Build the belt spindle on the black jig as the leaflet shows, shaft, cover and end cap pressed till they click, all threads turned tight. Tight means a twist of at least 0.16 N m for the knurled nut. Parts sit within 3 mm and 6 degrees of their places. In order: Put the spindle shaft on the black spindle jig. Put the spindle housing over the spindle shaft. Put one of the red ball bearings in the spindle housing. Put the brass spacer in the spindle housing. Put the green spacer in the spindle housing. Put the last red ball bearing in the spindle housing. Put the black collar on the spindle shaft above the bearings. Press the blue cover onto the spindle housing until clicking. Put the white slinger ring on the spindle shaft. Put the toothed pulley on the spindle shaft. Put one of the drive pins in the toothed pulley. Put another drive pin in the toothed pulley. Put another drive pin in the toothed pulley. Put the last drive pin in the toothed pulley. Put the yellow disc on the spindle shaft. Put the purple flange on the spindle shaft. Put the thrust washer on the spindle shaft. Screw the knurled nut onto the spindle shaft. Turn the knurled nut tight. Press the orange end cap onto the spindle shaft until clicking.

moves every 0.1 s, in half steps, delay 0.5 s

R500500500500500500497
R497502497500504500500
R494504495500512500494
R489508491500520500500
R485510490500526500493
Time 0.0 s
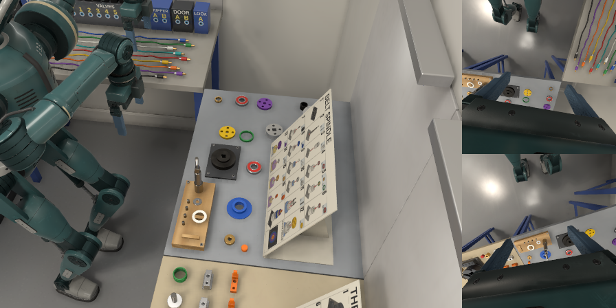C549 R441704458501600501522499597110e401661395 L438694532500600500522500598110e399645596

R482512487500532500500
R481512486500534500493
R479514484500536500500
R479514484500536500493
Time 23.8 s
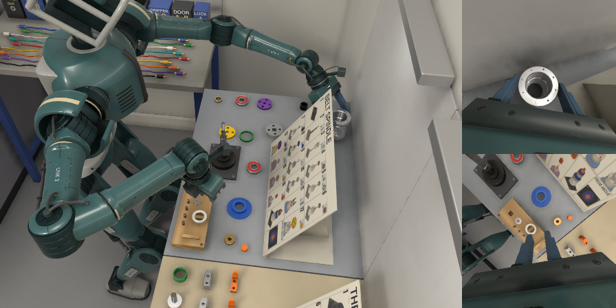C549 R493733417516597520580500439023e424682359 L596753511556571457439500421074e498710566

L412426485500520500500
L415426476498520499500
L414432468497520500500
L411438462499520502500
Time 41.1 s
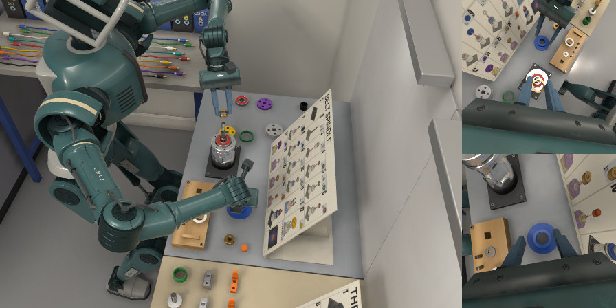C549 R513765437507586550599500488056e451693369 L501724480512587452403500477026e494687582

hold
hold
hold
L500510500
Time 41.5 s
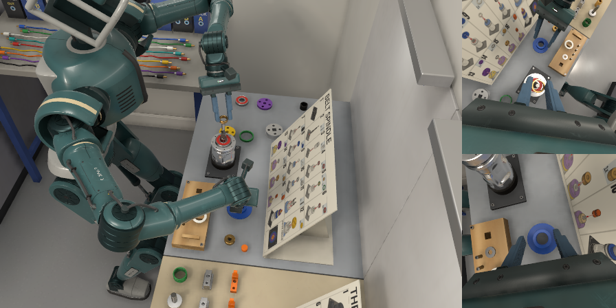C549 R513765437507586550599500488056e451693369 L501726478512586451403500477026e495688580

L500524500
L500544500
L502556501
L502558501
L500552500
L500538500
L500524500
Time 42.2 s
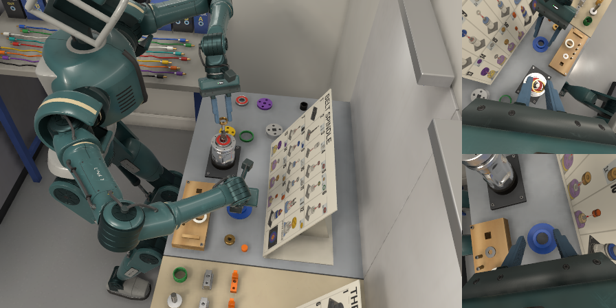C549 R513765437507586550599500487056e451693369 L501729478512586451403500477026e495689580

L500522500
L499526502e499508502
L500528500e500506497
L499524502
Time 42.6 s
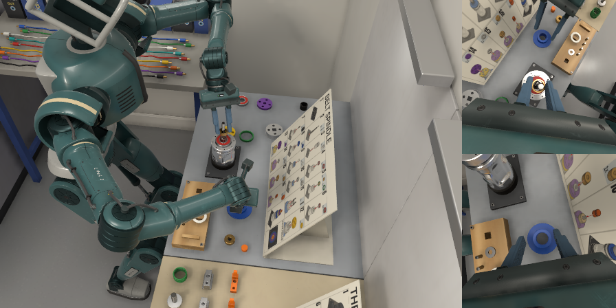C549 R513765437507586550599500487056e451693369 L501740478512586451403500477026e495696580

L499518502
hold
hold
hold
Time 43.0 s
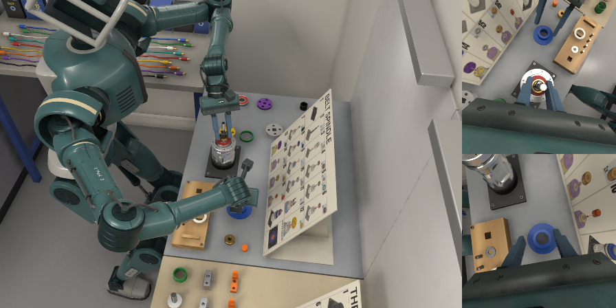C549 R513765437507586550599500487056e451693369 L501746478512586451403500477026e495698581

L500500500502502501511
hold
hold
hold
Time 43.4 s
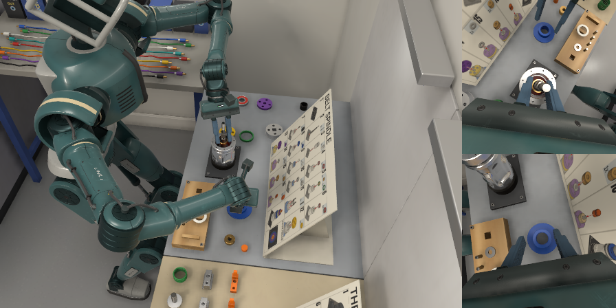C549 R513765437507586550599500487056e451693369 L501749478512586451403500477026e495700581

hold
hold
hold
hold
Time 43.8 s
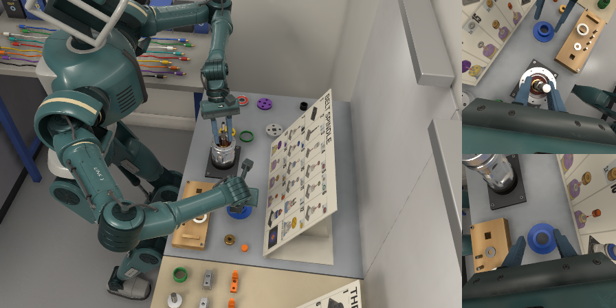C549 R513765437507586550599500487056e451693369 L501749478511587451403500478030e495700580

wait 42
L497492503500498500500
L495478509
L491474529500494500500
L483484556500490500500
L484498579500484500506
L498508588500480500500
L525520580500478500512
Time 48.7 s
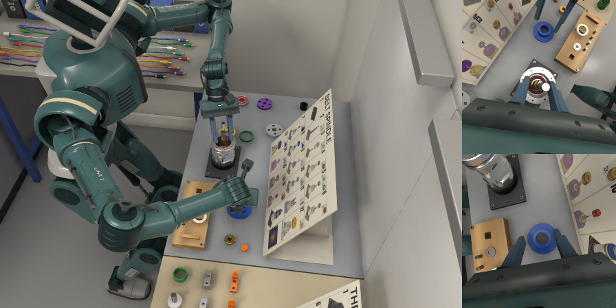C549 R513765437507586550599500487056e451693369 L500748479512587451403500477037e495699581

L552530562500480500500
L574540543502480501507e480508523
L583546527502482501500e497510503
L575550518500484500504e505518491
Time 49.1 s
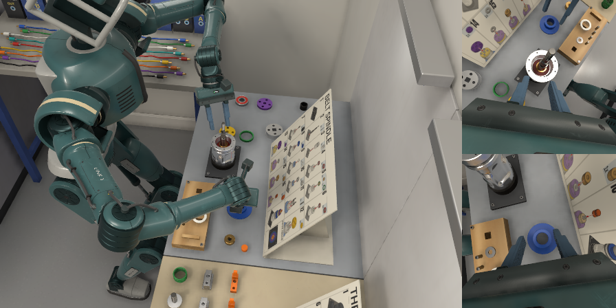C549 R513765437507586550599500488056e451693369 L498746492516586452405500468042e489698591

L558556513501486498500e508520488
L535552509501490498500
L513542503
L503528500
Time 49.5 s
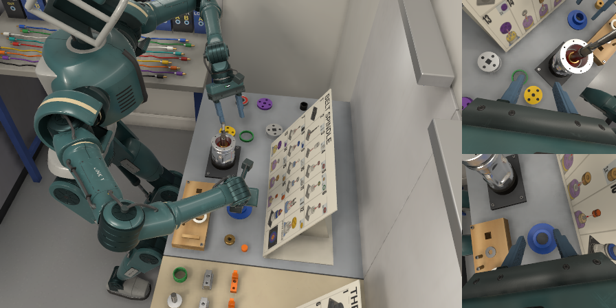C549 R513765437507586550599500487056e451693369 L510752504523587455411500454058e480700602

hold
hold
hold
hold
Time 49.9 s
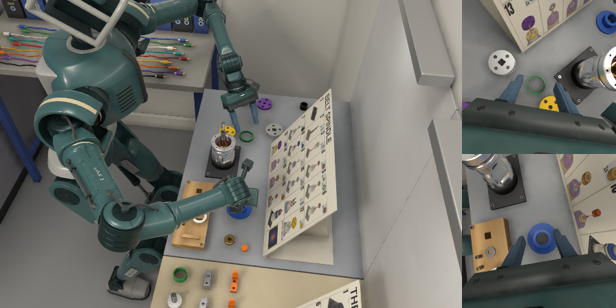C549 R513765437507586550599500487056e451693369 L520764506527587458416500446062e481703600

hold
L500518500
L500534500
L500536500
L500526500
L500516500
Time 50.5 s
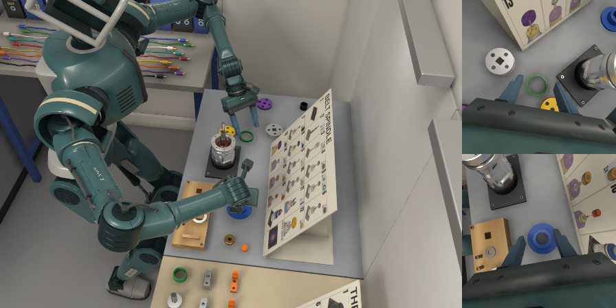C549 R513765437507586550599500487056e451693369 L521766506527587458416500446062e482705599

hold
hold
L498498499500500500475
hold
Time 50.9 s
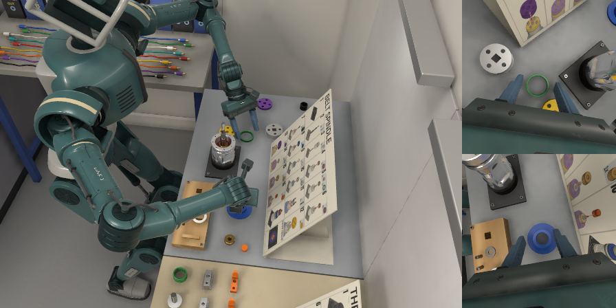C549 R513765437507586550599500487056e451693369 L521771506527587458416500446062e482708599

L500500500
hold
hold
hold
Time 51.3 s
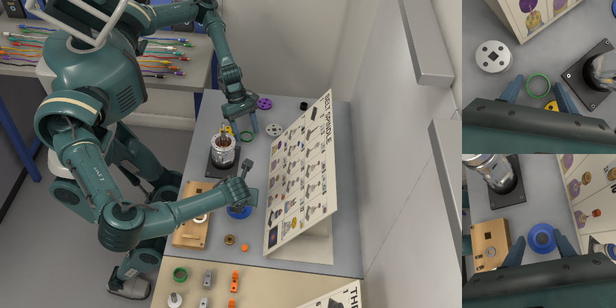C549 R513765437507586550599500487056e451693369 L521773506527587458416500446062e482709599

hold
hold
hold
L498482499
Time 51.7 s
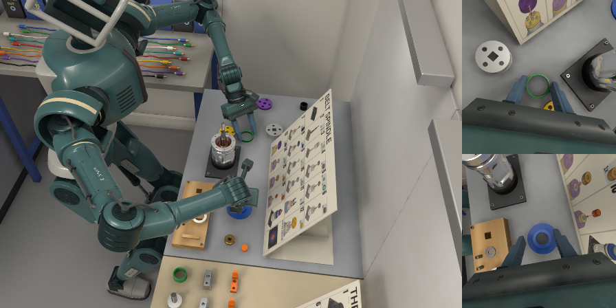C549 R513765437507586550599500487056e451693369 L521773506527587458416500446048e482709599

L497460497
L494436489
L487424481
L484410476e514458493
L480406474
L478402470
L475406468
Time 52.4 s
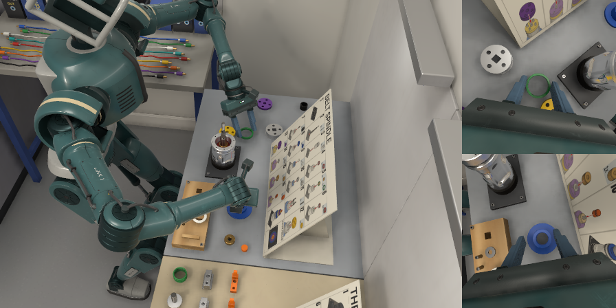C549 R513765437507586550599500487056e451693369 L520768506527587458416500446048e482707599

L473404464
L472410459e524452463
L465422446e529450451
L459440435
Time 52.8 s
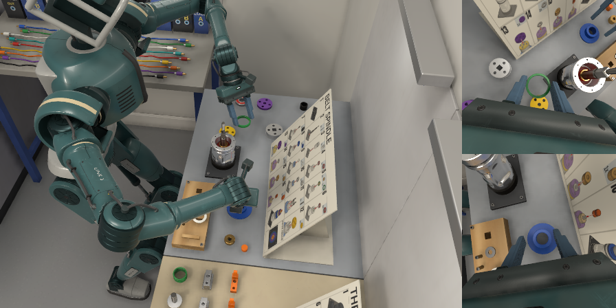C549 R513765437507586550599500488056e451693369 L516748501527587458416500446048e484699598

L457468431497498500500
L462492437
L476514463500500500500
L492526488
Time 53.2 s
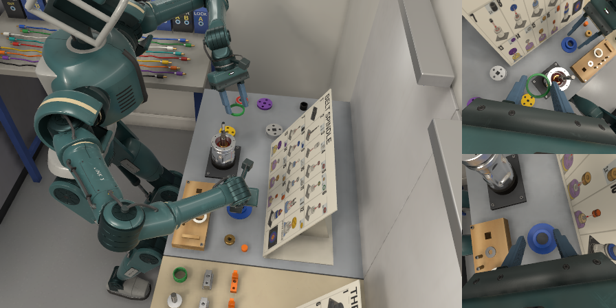C549 R513765437507586550599500487056e451693369 L510728492527587458416501446048e489690592

L498520499
hold
hold
hold
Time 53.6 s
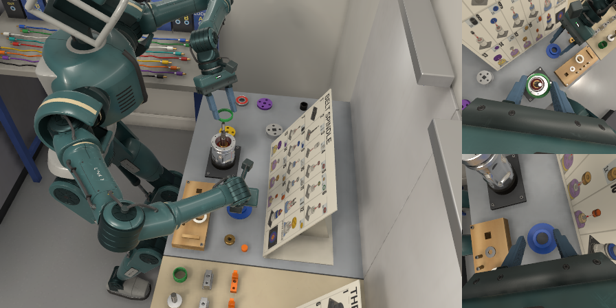C549 R513765437507586550599500487056e451693369 L501723479527586458416500446048e495684578

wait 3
L502514501
L502528501
L500546500
L500560500
L499566502e502534501
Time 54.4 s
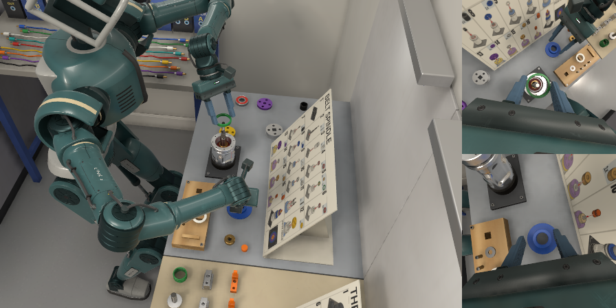C549 R513765437507586550599500487056e451693369 L501726478527587458416500446048e496685576

L499564502e502528501
L500554500
L500540500
L500526500
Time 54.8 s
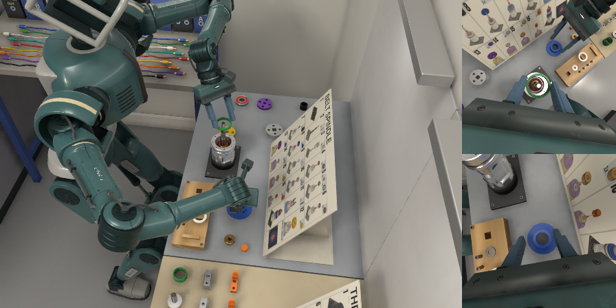C549 R513765437507586550599500487056e451693369 L501732479527587458416500446048e497688576

L500518500
L500510500
hold
hold
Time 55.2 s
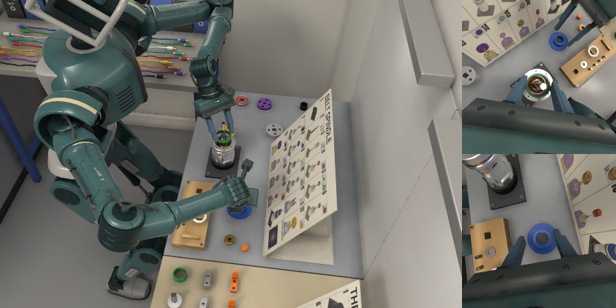C549 R513765437506586550599500488056e451693369 L501745479527587458416500446048e497695576

L499502502500500500511
hold
hold
hold
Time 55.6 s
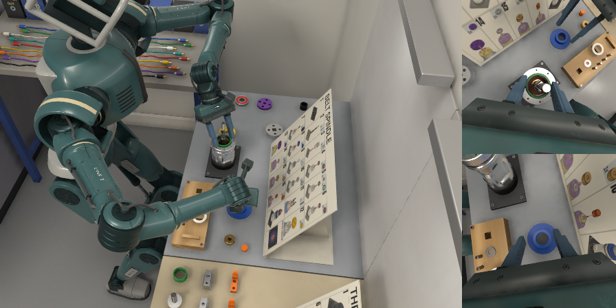C549 R513765437507586550599500487056e451693369 L501749479527586458416500446048e497698576

L502494504
L504478511
L509470532
L516476561
L523488586
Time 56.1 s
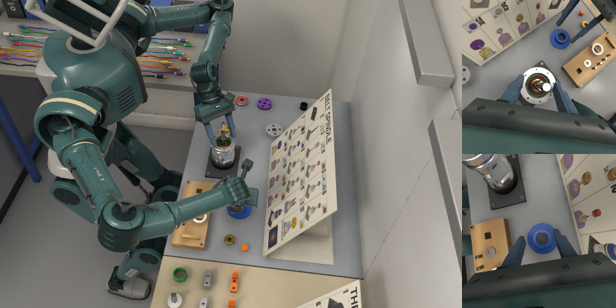C549 R513765437507586550599500487056e451693369 L501749479527586458416500446059e496698576

L525498596e440494593
L525512596500500500503e432498590
L525528596
L524540595502500501500
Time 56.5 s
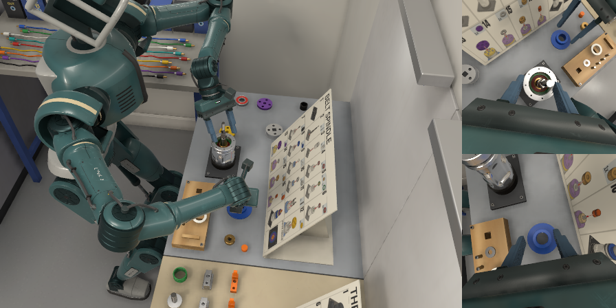C549 R513765437507586550599500487056e451693369 L502746482527586458416500446059e495696580

L523544592
L524542595
L522536596
L520532599
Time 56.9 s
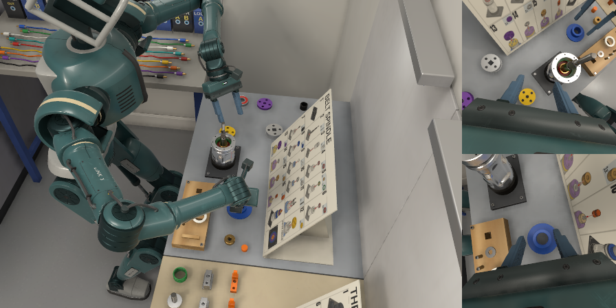C549 R513765437507586550599500488056e451693369 L507745501527586457416500446061e483695599

L521528598
L521524595
L519522585
L513524564
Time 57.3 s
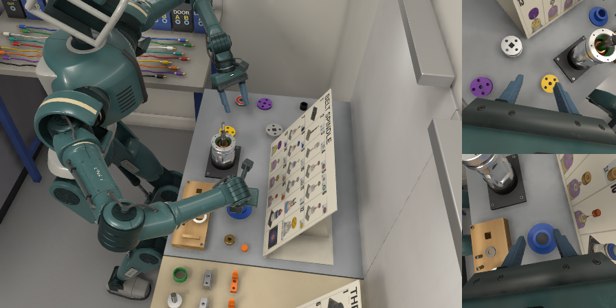C549 R513765437507586550599500487056e451693369 L512754522527586458416500446062e467698613

L505530534
L502526510
L502514501
hold
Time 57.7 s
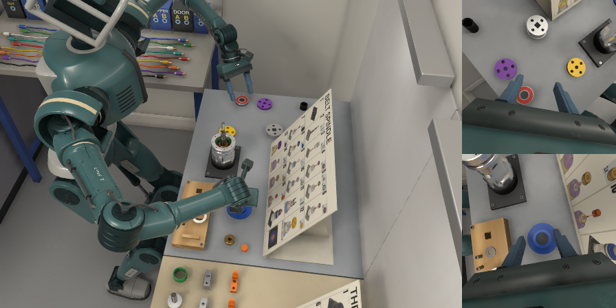C549 R513765437507586550599500487056e451693369 L517760543527586458416500446062e452698621

hold
hold
hold
hold
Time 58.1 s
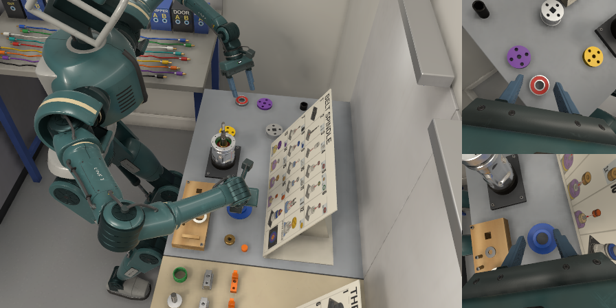C549 R513765437507586550599500487056e451693369 L519765551527586458416500446062e449698622

L494516495
L491530492
L492534493
L497528497500502500500
L498516499
L500506500
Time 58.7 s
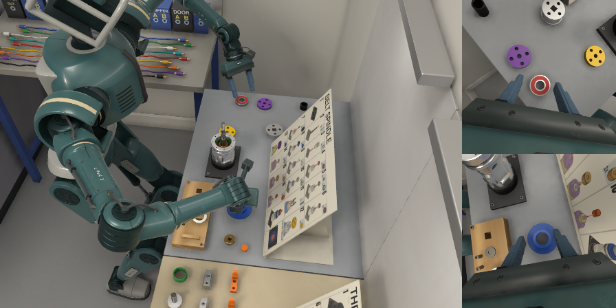C549 R513765437507586550599500487056e451693369 L519766551528586458416500445062e449698622

hold
L500500500500500500476
hold
hold
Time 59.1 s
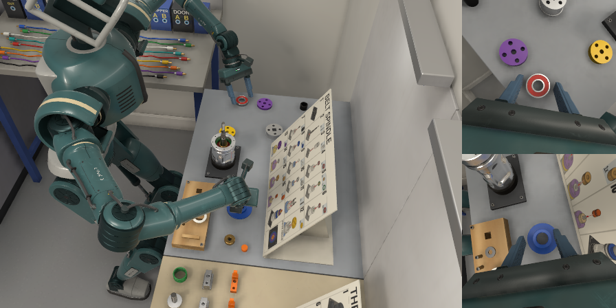C549 R513765437507586550599500487056e451693369 L517773550527586458416500446062e450699621

hold
hold
hold
L498482496
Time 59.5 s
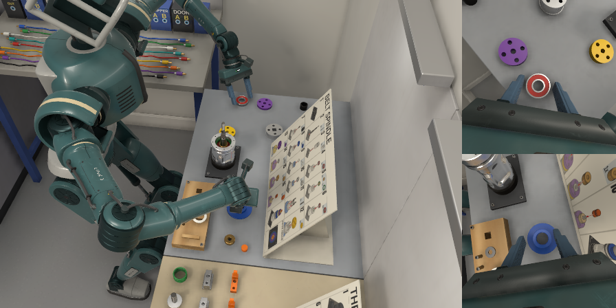C549 R513765437507586550599500487056e451693369 L518773550527586458416500446054e450700621

L498464487
L495450466e510488498
L490444444e524488491
L488438429
L486436422
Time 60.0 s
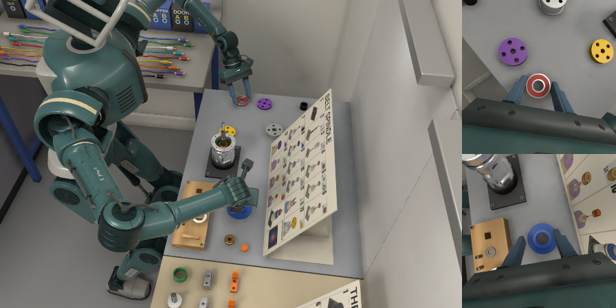C549 R513765437507586550599500487056e451693369 L518773550527586458416500446048e450700621

L485436420500498500500
L484434417
L484434417
Re499500502 L484436417e567476457
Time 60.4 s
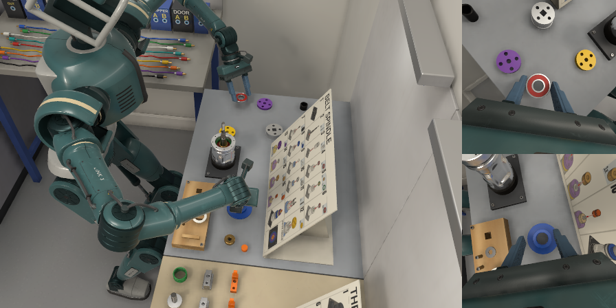C549 R513765437507586550599500487056e451693369 L516763543527586458416500446048e452698621

L481436415e569468449
L481438415
L483442413
L481444412
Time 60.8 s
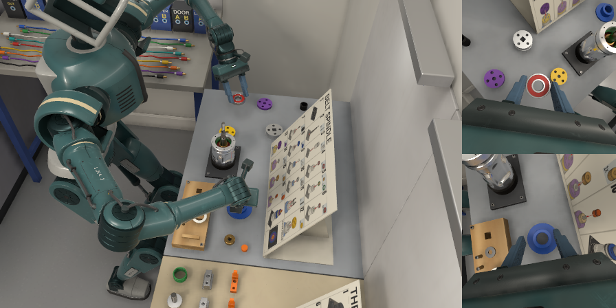C549 R513765437507586550599500487056e451693369 L513749526527587458416500446048e463696616

L478452409
L475458407e553460411
L477468414498500499500
L481480428
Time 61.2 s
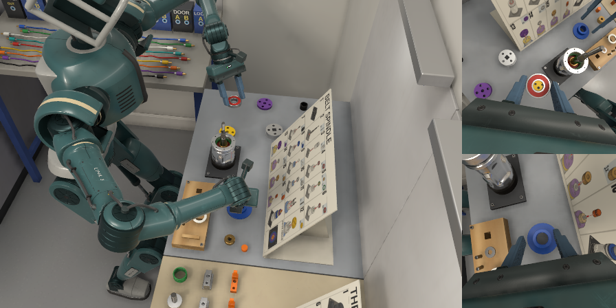C549 R513765437507586550599500487056e451693369 L509736508527587458416500446048e478690605

L488502455
L496520483
L498520499
hold
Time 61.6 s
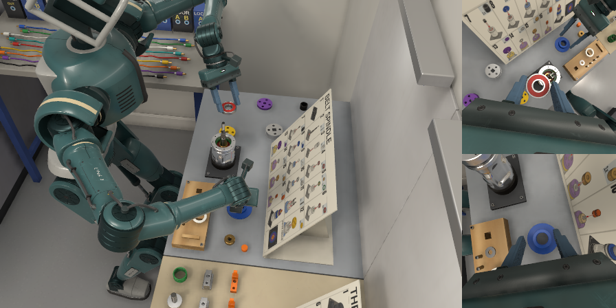C549 R513765437507586550599500487056e451693369 L504725489527587458416500446048e491683587

hold
hold
hold
hold
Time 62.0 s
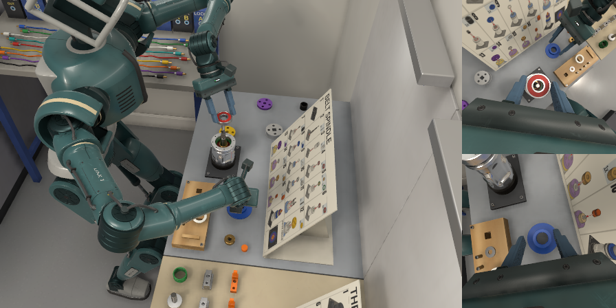C549 R513765437507586550599500487056e451693369 L501725478527587458416500446048e496681576

hold
L498512499
L498528499
L497550500
L499562502
L500558500
L500548500
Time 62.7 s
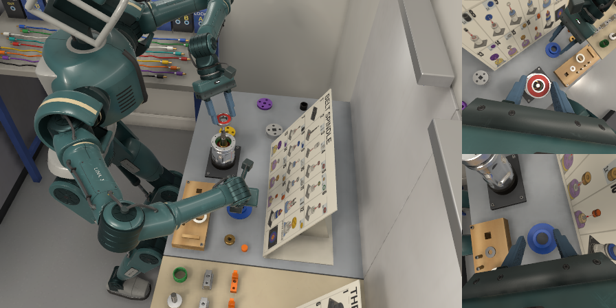C549 R513765437507586550599500487056e451693369 L501726479527587458416500446048e496682576

L500534500
L499524502e500508500
L499524502e500506503
L500526500
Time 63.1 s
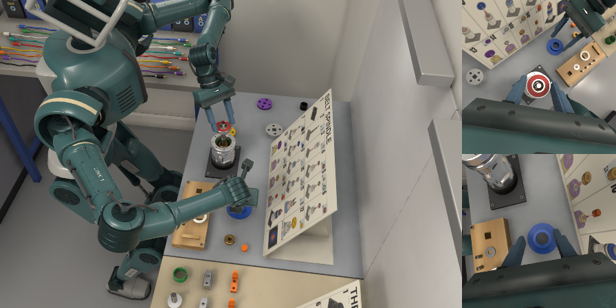C549 R513765437507586550599500487056e451693369 L501736478527587458416500446048e496687576

L500524500
L500518500
L500510500
hold
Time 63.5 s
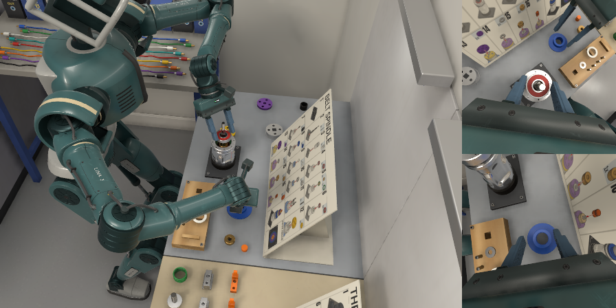C549 R513765437507586550599500487056e451693369 L501744479527587458416500446048e497692576

hold
L499502502500500500511
hold
hold
